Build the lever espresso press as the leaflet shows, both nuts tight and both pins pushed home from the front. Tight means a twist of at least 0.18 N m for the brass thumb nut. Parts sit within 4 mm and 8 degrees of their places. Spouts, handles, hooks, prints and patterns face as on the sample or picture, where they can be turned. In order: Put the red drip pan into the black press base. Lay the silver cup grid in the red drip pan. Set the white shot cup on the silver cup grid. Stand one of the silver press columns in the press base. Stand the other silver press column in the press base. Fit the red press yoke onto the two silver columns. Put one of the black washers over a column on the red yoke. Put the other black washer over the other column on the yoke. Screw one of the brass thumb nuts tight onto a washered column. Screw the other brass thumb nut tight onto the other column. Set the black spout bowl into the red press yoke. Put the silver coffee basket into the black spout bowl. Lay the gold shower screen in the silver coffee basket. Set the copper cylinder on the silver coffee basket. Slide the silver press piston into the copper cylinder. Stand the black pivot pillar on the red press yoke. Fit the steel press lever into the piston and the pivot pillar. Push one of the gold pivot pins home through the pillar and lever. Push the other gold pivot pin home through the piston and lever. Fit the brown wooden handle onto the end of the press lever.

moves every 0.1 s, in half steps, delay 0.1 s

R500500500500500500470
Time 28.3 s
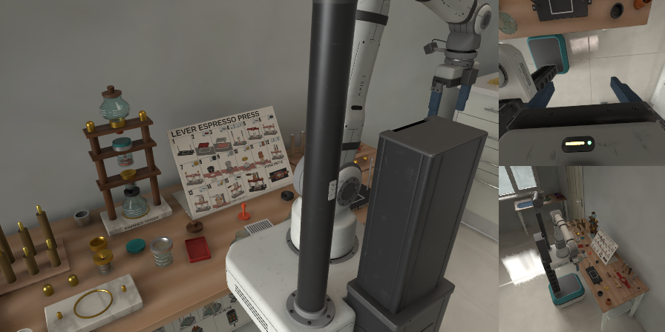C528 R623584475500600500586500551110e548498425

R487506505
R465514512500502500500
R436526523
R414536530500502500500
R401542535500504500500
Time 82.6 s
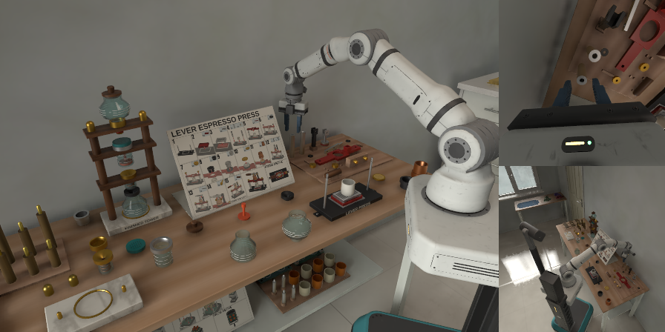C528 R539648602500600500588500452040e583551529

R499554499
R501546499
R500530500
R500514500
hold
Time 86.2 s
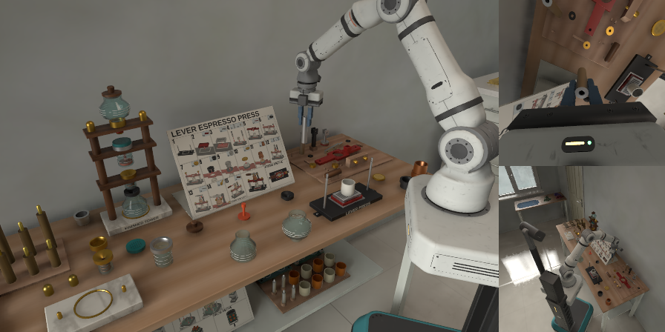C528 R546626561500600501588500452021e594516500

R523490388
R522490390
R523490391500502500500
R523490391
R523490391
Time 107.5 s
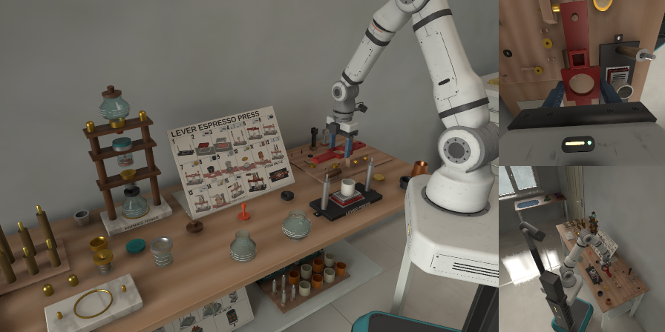C528 R573644541501600501551501414066e602509493

R476466405497500503500
R482474427
R488482451
R492490476
hold
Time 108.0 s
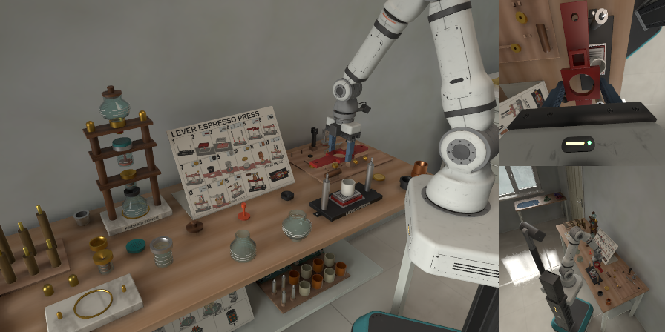C528 R568638522499600500551501414066e605504481

R500498500
hold
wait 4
R500500500
hold
hold
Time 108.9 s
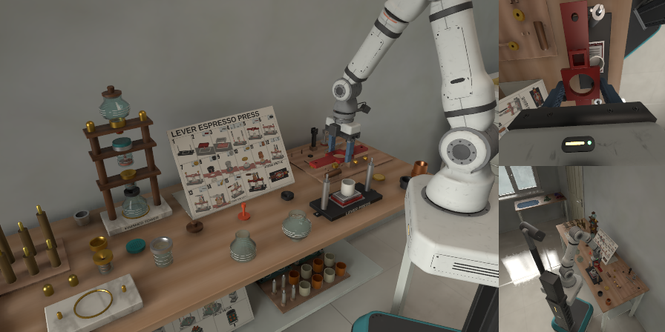C528 R567638522499600500551500414066e605504481

hold
R512498489
R527500479
R535502473499500501500
R535504473
R524506479
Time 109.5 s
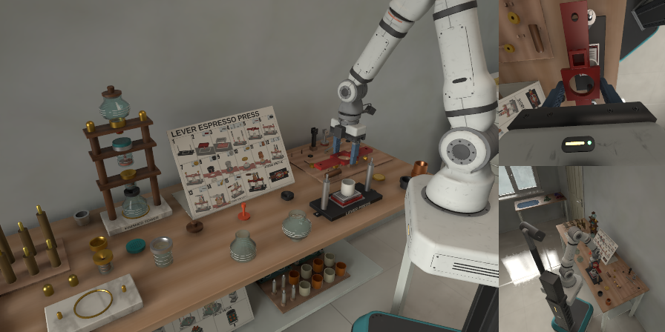C528 R572638518499600500551500414066e607503479

R515510487
R508514494
R504516498
R501516499
R499516499
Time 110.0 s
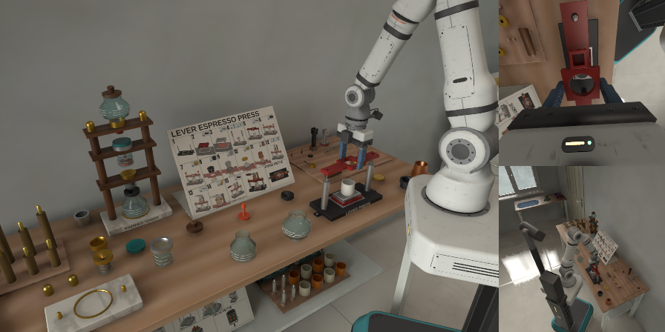C528 R575642515499600499551500414066e607503480

R500516500
R500516500
R501512501
hold
R500500503
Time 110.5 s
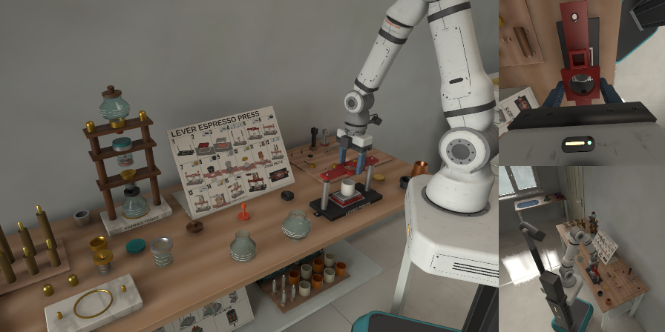C528 R575646515499600499551500414066e604505483

R499498501
R497498500
R496498499
R497498497
R500498497
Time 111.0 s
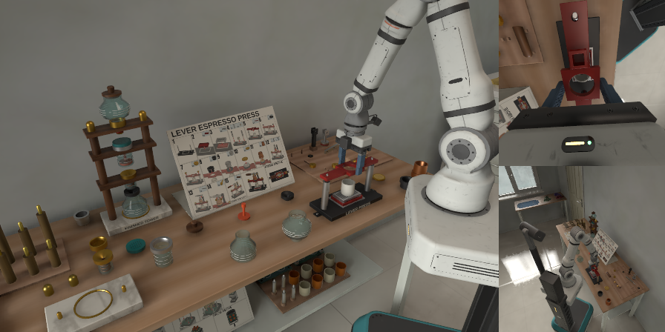C528 R575646515499600499551500414066e604505483

R503498497
R504500498
R501504501
R500508503
R499510501
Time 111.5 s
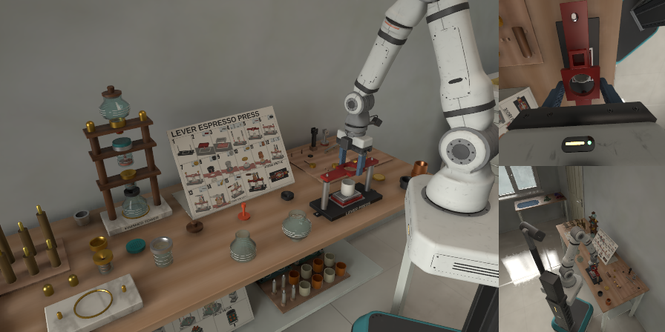C528 R575647515499600499551500414066e604505483

R500508500
R500504500
hold
hold
R500500500500500500512
hold
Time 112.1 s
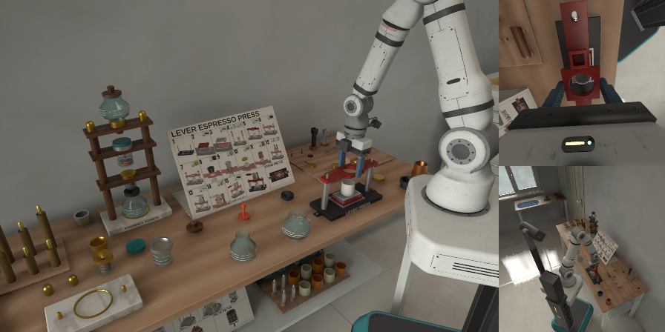C528 R575649515499600499551500414066e602506485

hold
hold
hold
hold
R500482500
R500466500
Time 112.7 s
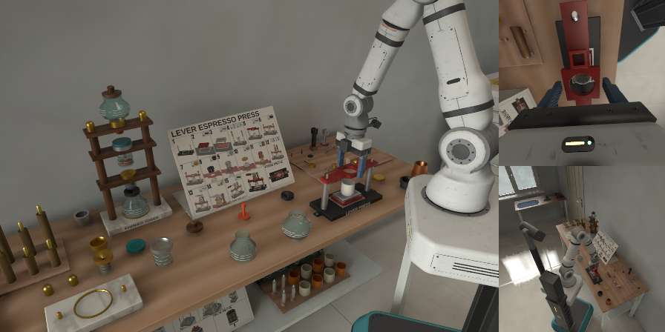C528 R575649515499600499551500414078e603505484

R501458499
R501466499
R500480500
hold
hold
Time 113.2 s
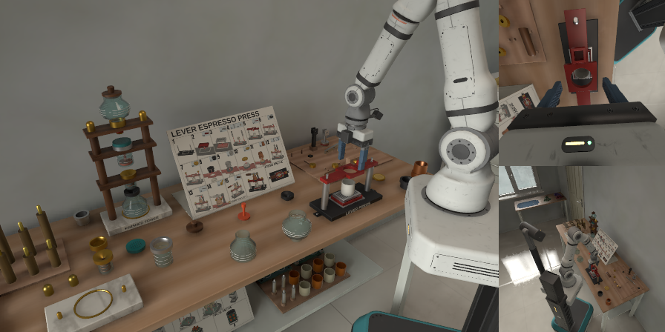C528 R575641515499600499551500414078e608502479

hold
R498484511500494500492
R494470524500488500500
R488470552501478501500
R485482576500468500492
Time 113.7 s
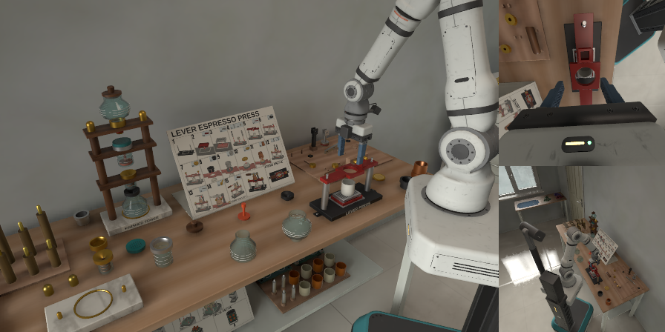C528 R575637518499600499556500417070e609502478

R482494589500462500500
R483504590500462500492
R483518587501462499500
R483532590503460500492
R480542590501460501500
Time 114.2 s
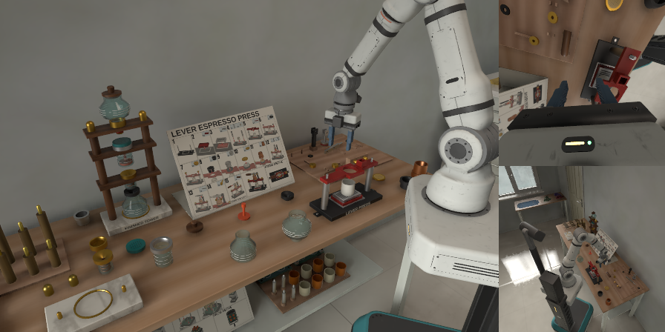C528 R571638541499600499580500440050e605507489

R483546590500462500495
R482548589501462499500
R482548589503462500500
R482548589501460501500
R483548590501460501500
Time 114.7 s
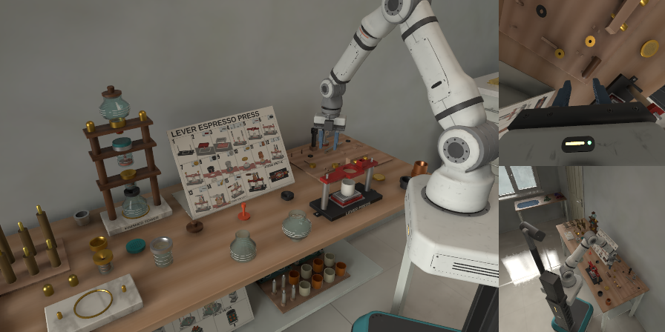C528 R566650564500600499596500471042e598520509

R483548590501462499500
R482546589501462499500
R482546589501462501500
R483548590501462501500
R484546586501464501500
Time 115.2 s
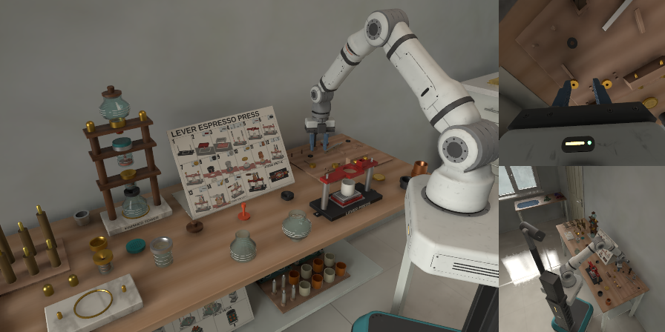C528 R562662587500600499600500505042e593537525

R484542577501466499500
R489530560501474499500
R491520540501482501500
R495508520
hold
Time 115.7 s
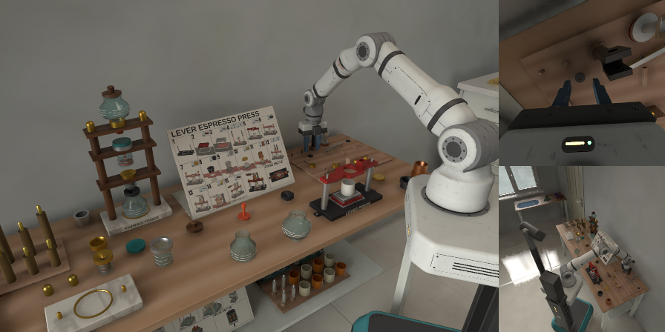C528 R560670603500600500596500529042e591554536

R500500500
hold
R499502499
R496516496
R495528493
R497532494
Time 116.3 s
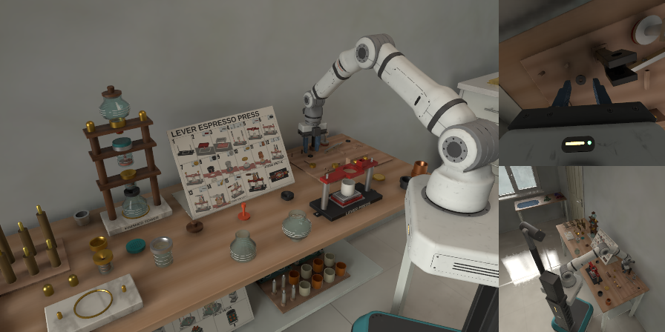C528 R559674602500600500596500529042e590557536

R499524499
R500512500
R500504500
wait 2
R500500500500500500494
hold
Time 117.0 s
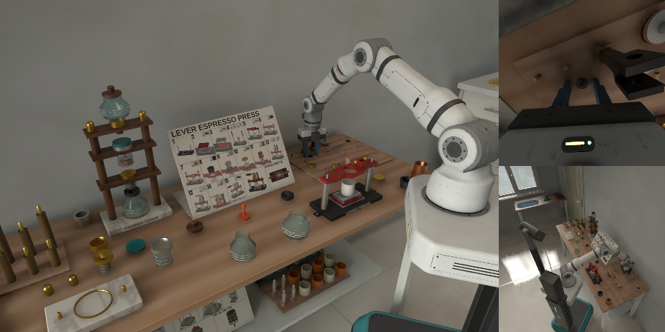C528 R559677602500600500596500529042e590559537

R500500500500500500494
R500500500500500500494
R500500500500500500494
R500500500500500500494
R500498500500500500494
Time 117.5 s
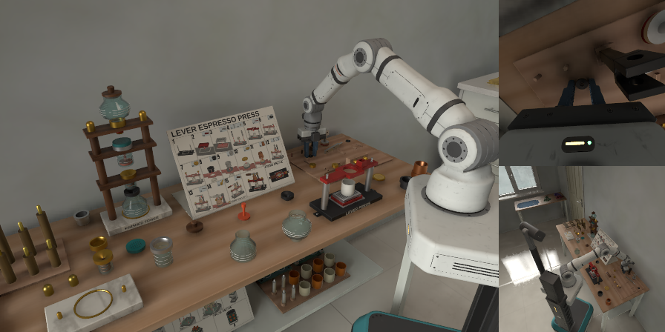C528 R559677602500600500596500529024e589559537

R500498500500500500494
hold
R501500499500500500494
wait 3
R500480500
R498460493
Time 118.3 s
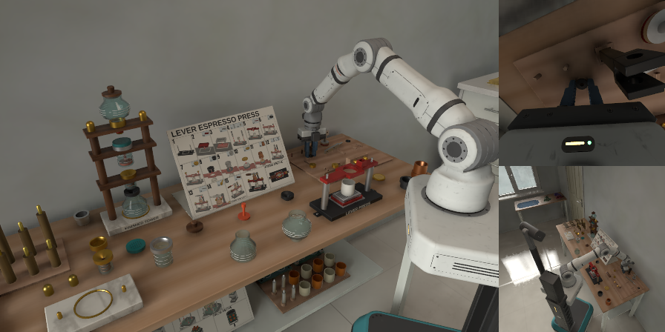C528 R559677602500600500596500529022e590558537

R497448462
R496452427
R497454405
R498458398499500499500
R496460397
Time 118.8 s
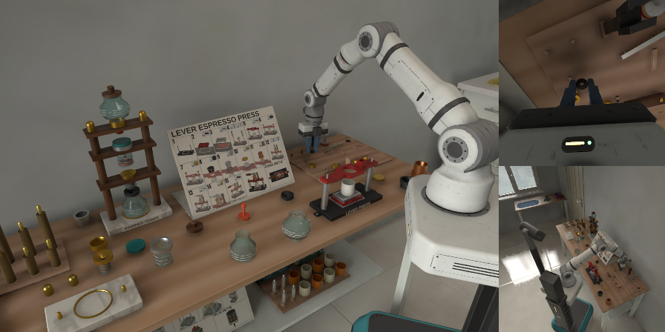C528 R558666590500600501596500529022e590544529

R495460398
R495460398
R496460397
R496460397
R495460398
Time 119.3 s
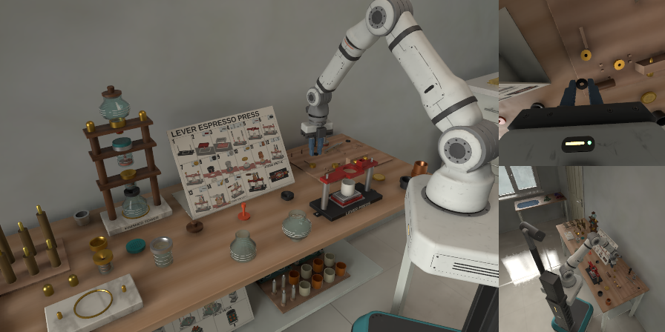C528 R556655561500600500596500529022e590524509

R495460398
R497460400
R497460400499502501500
R495462398
R495464398
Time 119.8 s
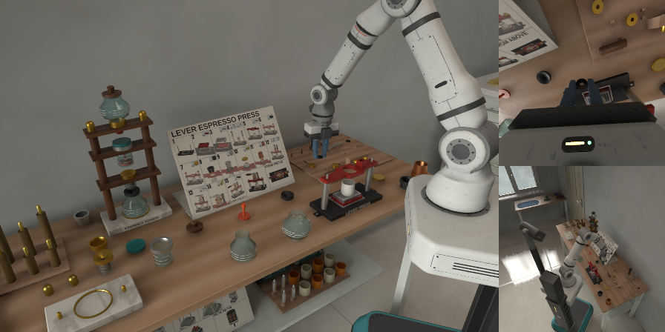C528 R555646537500600500596500528022e593513495

R495468398500500500500
R495476401
R497486408
R497492429
R496496453
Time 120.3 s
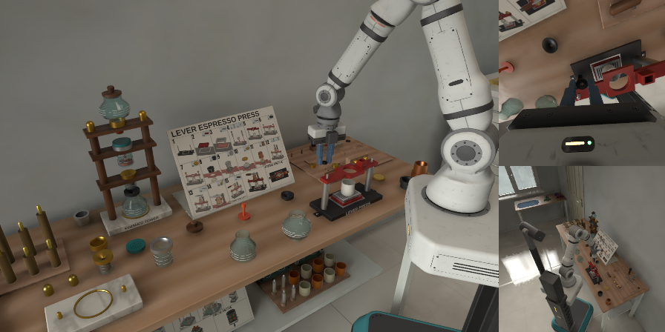C528 R553639510500600501596500528022e598505476

R499498477
hold
R500500500
hold
R500500497
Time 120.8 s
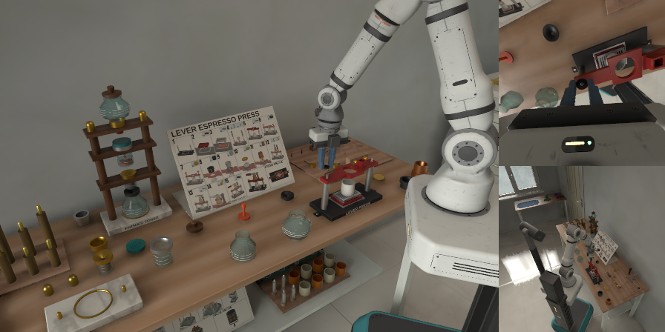C528 R552638505499600500596500528022e598504475

R504506487
R506510478
R506516481
R504518490
R501518496497500500500
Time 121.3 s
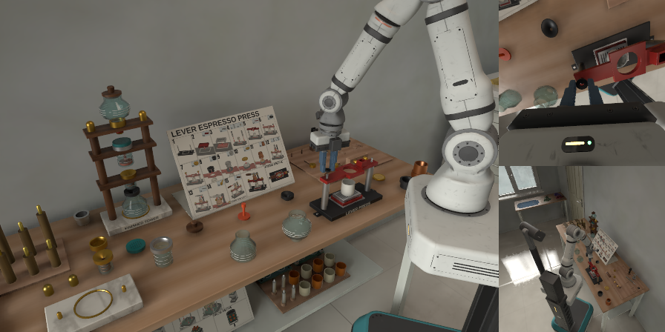C528 R553640502499600500596500528022e598504474

R499514499
R499514501
R500514500
R500514500
R500512500
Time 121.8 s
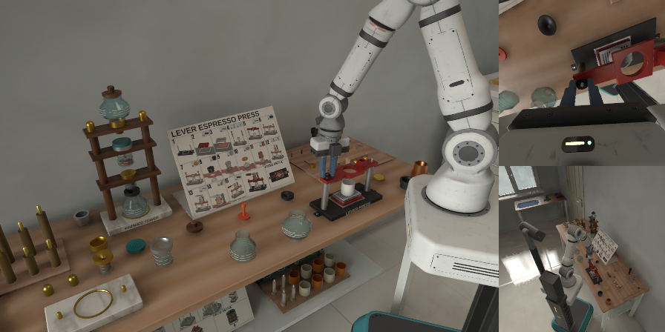C528 R553644502499600499596501528022e594506476

R500508500
hold
hold
R500500500500500500513
hold
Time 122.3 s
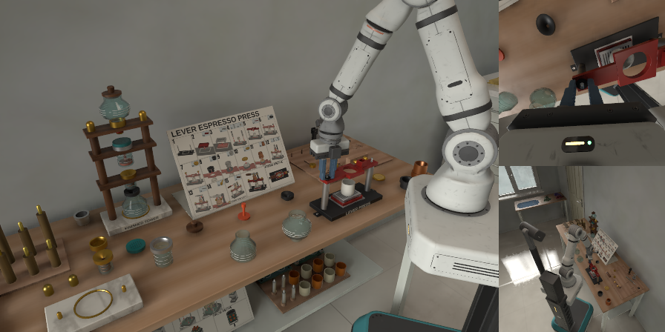C528 R553646502499600499596501528025e593507477

hold
hold
hold
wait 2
R500478500500500500506
R503456506
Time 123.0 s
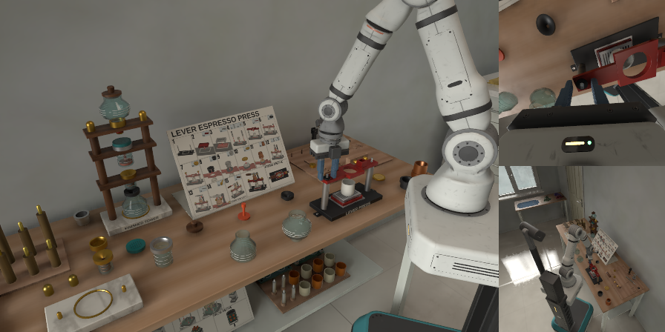C528 R553645502500600499596501528035e594506476

R513452533
R526466567
R534486593
R538502602
R540512601
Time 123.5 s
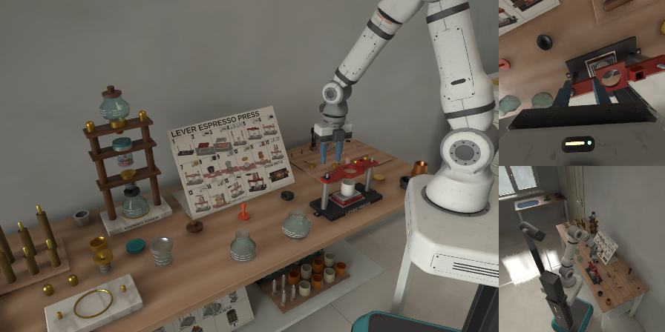C528 R560638519499600499596501528041e601505480

R540518604
R540522604
R539526603
R539528603
R539530603
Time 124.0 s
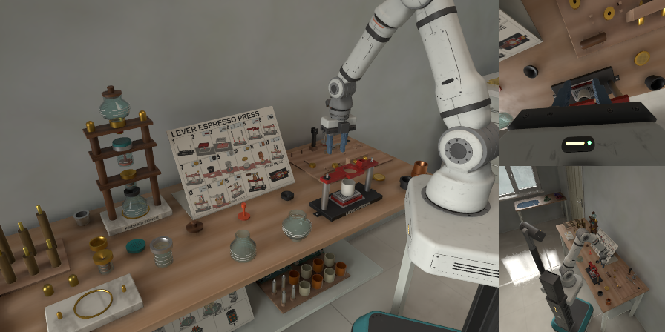C528 R571643545499600499596501528041e602511497

R539530603
R539530603
R539530603503498500500
R540530601
R540528601
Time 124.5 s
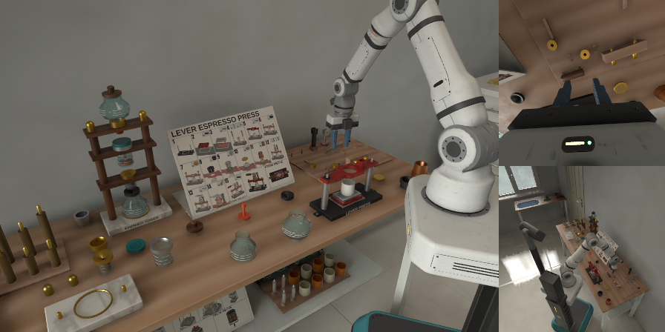C528 R581651571499600499596501528041e605522515

R539528603
R538528602
R538530602501500499500
R539528603
R540528601
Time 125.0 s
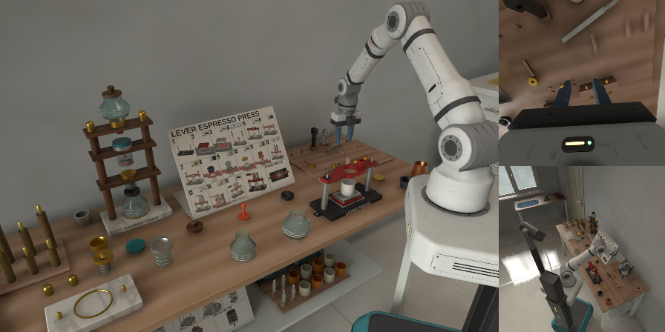C528 R592658597500600500596500529041e609537531

R540528601
R538530602
R538530602
R539530603
R539528597
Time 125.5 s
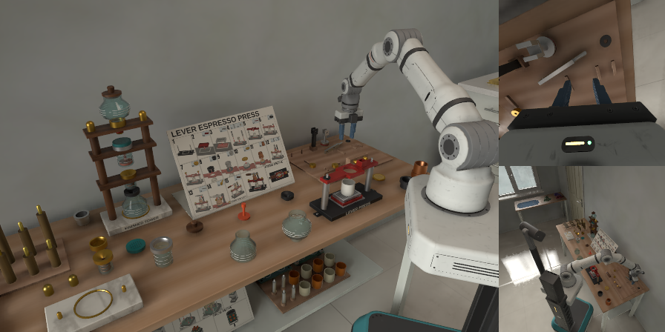C528 R603666623500600499596500529041e615558545

R534528588
R525522568
R516516547
R508506524
hold
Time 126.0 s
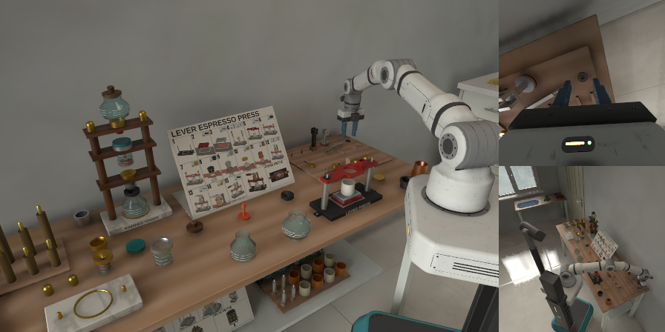C528 R609671638500600500596500529041e618578551

hold
hold
R497514500
R499528499
R499534499500498500500
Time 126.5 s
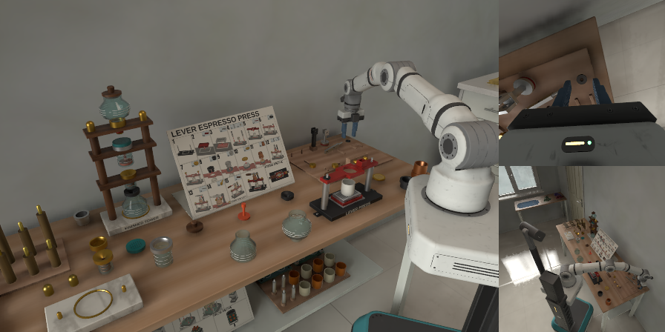C528 R609673638500600500596500529041e618581552

R500524500
R500512500
hold
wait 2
R500500500500500500494
hold
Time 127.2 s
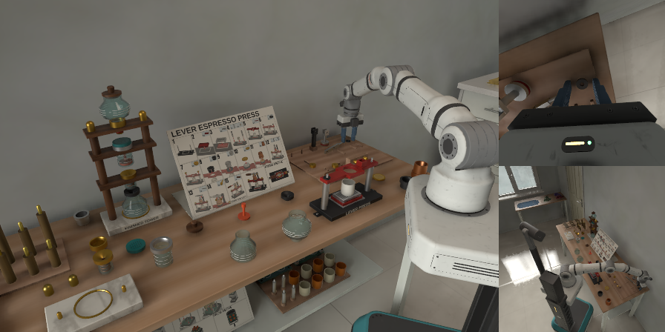C528 R609677638500600500596500529041e618583552

R500500500500500500494
R500498500500500500494
hold
R500500500500500500494
R500500500
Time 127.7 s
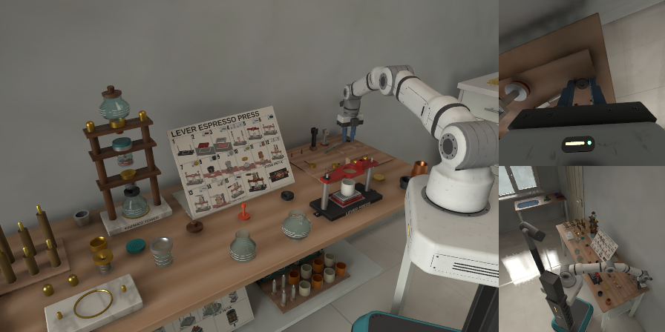C528 R609677638500600500596500529029e618583552

R500500500500500500494
hold
R500500500500500500494
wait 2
R500476497
R499456489
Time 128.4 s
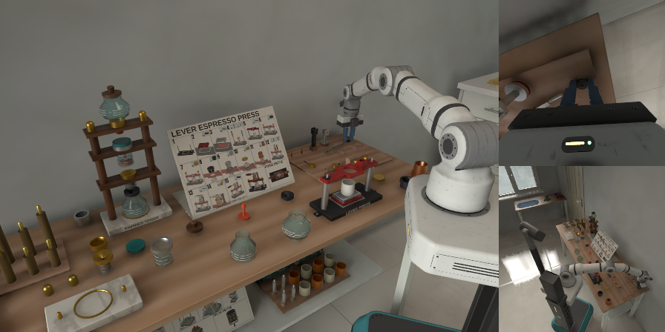C528 R609677638500600500596500529022e618582552

R496446456500498500500
R492456420500496500500
R488458394500494500500
R487462386500492500500
R489464384497492500500
